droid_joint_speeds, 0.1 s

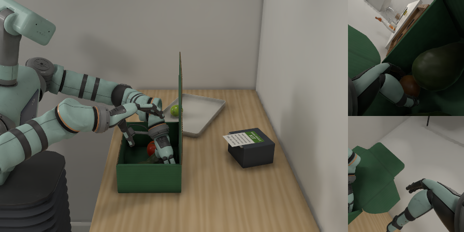R joints 13 104 21 131 71 -35 62, 502 -243 1120, 58 27 -76, 69 32 65, 81, tips 13 -10 103, 18 89 104, 3 90 105. L joints 80 26 -52 89 80 -75 26, 556 -86 887, 14 -3 -99, -42 91 -9, 50, tips 13 -7 105, 17 -70 105, 4 -71 105. Torso joints 168. Base. Camera 571 -1232 1627, 0 90 -43, 100 0 0

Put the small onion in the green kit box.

[0.00, 0.00, 0.00, 0.00, 0.00, 0.00, 0.00, 0.00, 0.000, 0.000, 0.000, 0.000, 0.000, 0.000, 0.000, 0.000, 0.000, 0.00, 0.00, 0.00, 0.00, 0.00, 0.00, 0.00, 0.55, -0.009, 0.071, 0.005, 0.003, -0.040, 0.004, -0.003, -0.019, 0.004, 0.000, 0.000, 0.000, 0.00]
